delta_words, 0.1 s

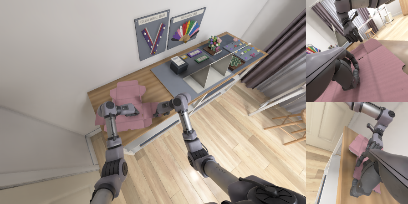R 55 694 280, -11 99 -1, -99 -11 -11, 23, tips 15 20 108, 23 73 110, 5 43 74, -11 40 66, -27 38 59. L -133 708 290, 27 96 10, -91 29 -29, 0, tips 15 -42 105, 21 -52 109, 5 -44 68, -11 -41 61, -27 -38 55. Base. Camera 1490, 0 87 49, 100 0 0

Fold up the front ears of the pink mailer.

R right 2 near 1 tipaway 0 open 1t500500500i500501500m500500500r500500500l500500500 L right 3 down 14 near 5 tipright 2t500503501i500501500m500500501r500500500l500500500
